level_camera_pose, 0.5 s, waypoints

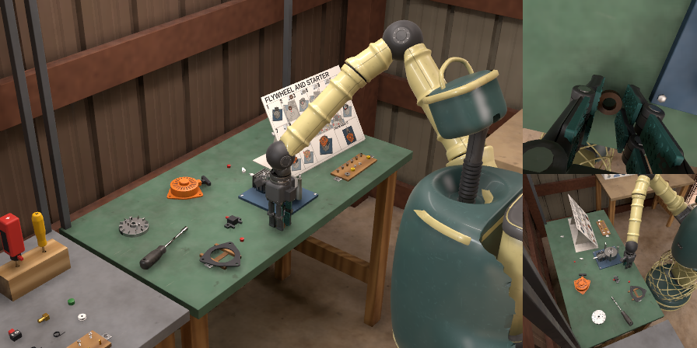R 63 1255 1871, 1 100 0, 64 -1 77, 25. Base. Camera 1279, 0 50 86, 100 0 0
R516814718501600500564499577025 B500500500

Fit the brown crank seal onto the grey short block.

R516795724501600500564499577000
